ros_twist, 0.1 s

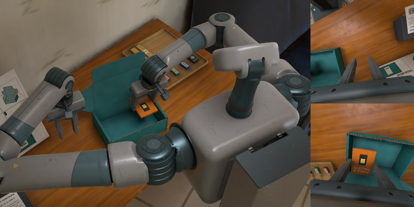R 487 43 113, 25 -1 -97, -1 100 -1, 73. L 441 363 182, 0 0 -100, 0 100 0, 40. Base. Camera -455 596 1420, 54 -35 -77, -49 -87 5

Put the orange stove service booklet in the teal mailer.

right_twist: {linear: {x: 0.000, y: 0.009, z: -0.217}, angular: {x: 0.00, y: 0.00, z: 0.00}}
right_gripper: {position: 0.064}
left_twist: {linear: {x: 0.000, y: 0.000, z: 0.000}, angular: {x: 0.00, y: 0.00, z: 0.00}}
left_gripper: {position: 0.040}
cmd_vel: {linear: {x: 0.000, y: 0.000}, angular: {z: 0.00}}
